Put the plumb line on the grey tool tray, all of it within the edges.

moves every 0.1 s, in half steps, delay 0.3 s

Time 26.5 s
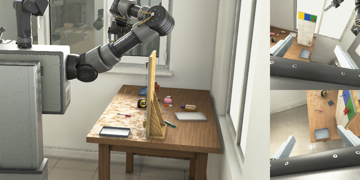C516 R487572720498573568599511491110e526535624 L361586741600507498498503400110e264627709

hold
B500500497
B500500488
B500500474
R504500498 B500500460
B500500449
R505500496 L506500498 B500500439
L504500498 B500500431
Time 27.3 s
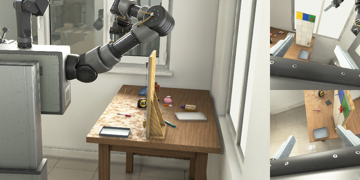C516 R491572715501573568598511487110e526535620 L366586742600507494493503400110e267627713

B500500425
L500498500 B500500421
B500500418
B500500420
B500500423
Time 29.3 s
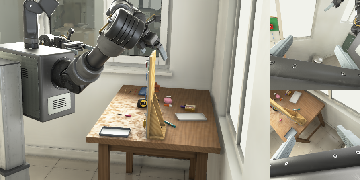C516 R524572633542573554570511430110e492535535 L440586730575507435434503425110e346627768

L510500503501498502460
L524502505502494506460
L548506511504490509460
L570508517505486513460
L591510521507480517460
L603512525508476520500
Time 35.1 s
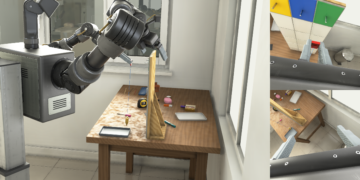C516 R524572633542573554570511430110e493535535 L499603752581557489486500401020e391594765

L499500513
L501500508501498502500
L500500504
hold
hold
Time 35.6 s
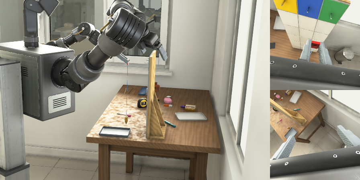C516 R524572633542573554570511430110e493535535 L496604756581557489486500401020e387594766

hold
hold
hold
L500498500
hold
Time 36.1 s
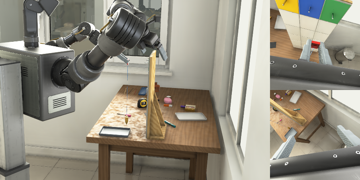C516 R524572633542573554570511430110e493535535 L496604757581558490487500401020e388594766

hold
hold
hold
hold
hold
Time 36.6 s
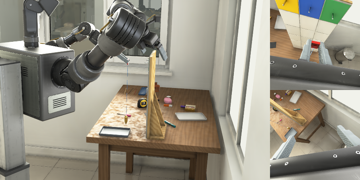C516 R524572633542573554570511430110e493535535 L496604757581558489487500401020e388593766

hold
hold
L492510501499502498500
L484522502
L476532504
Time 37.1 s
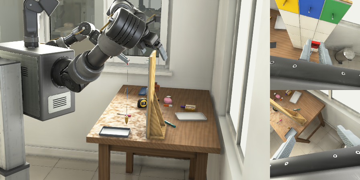C516 R524572633542573554570511430110e493535535 L496604757581558490487500401020e388593766

L474534504
L472536505
L469536504
L467534505
L465532504
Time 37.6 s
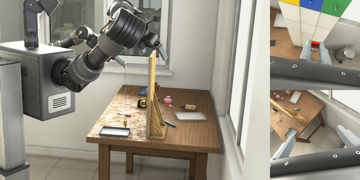C516 R524572633542573554570511430110e493535535 L492610758581557489486500401020e383599768

L460530503
L456530503
L451530503
L451534501
L453536495
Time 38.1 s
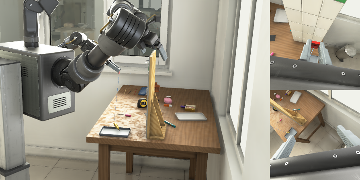C516 R524572633542573554570511430110e493535535 L483618758581557489486500401020e375606770

L458538491
L466540486
L477546481
L504560477
L527576476
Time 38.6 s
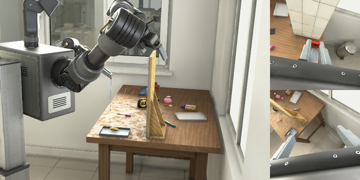C516 R524572633542573554570511430110e493535535 L472627758581557489486500401020e363613771

L553584483
L568584492
L569582495499500503500
L562584492500500506500
L546590481501498508500
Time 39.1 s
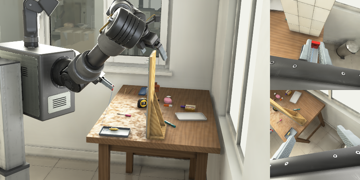C516 R523572633542573554570511430110e493535535 L477643753581557488486500401020e362624767

L527596472503498507500
L501598470503500507500
L474598474501500508500
L455592484501500508500e462548481
L442590496501500508500
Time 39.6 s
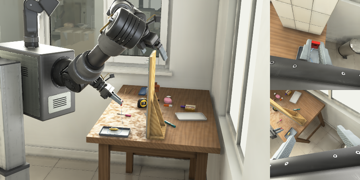C516 R524572633542573554570511430110e493535535 L488665749578562489486500401020e373633760

L438588506501500508500
L437590510501500508500
L444588510500500506500
L454584508500500506500
L469568504
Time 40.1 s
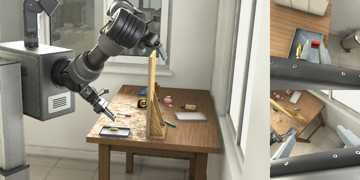C516 R524572633542573554570511430110e493535535 L477687747573567489486500401020e365643756

L484548502502498504500
L494524500
hold
hold
L498500501
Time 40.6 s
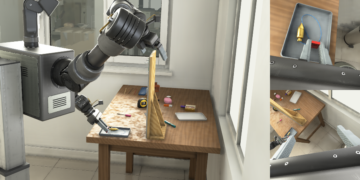C516 R524572633542573554570511430110e493535535 L468704748571570490486500401020e357649753

hold
hold
L500500500500500500520
hold
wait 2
L500498500
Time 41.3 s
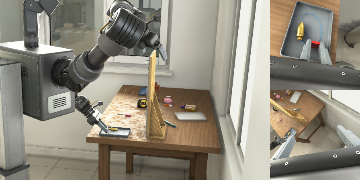C516 R524572633542573554570511430110e493535535 L468704748570570490486500401020e357650753

L497488499
L494472500499500498500
L486446503498500496500
L482424503498500494500
L477404503500500494500
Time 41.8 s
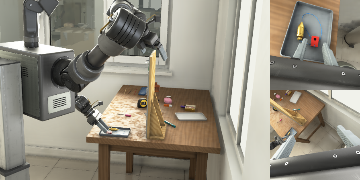C516 R524572633542573554570511430110e493535535 L468704748570570490486500401040e357649753

L476398504500500494500
L476398504500502494500
L477408503498502494500
L484430502498500494500
L490454502498500496500
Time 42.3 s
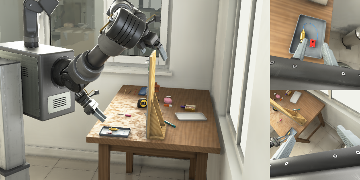C516 R524572633542573554570511430110e493535535 L463685749573567490487500401040e350643758

L496480500
hold
hold
L500500500
hold
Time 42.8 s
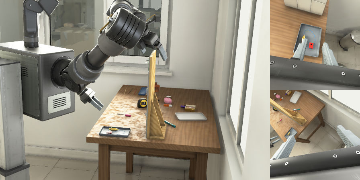C516 R524572633542573554570511430110e493535535 L460670750576564489486500401040e346636763

hold
hold
hold
hold
hold
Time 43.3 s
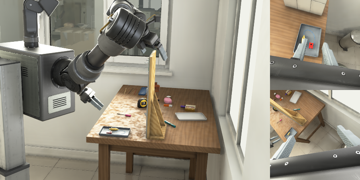C516 R524572633542573554570511430110e493535535 L460670749576564489486500401040e346636763

hold
hold
hold
hold
hold
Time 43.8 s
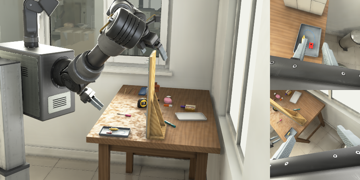C516 R524572633542573554570511430110e493535535 L460670750576564489486500401040e346636763

done
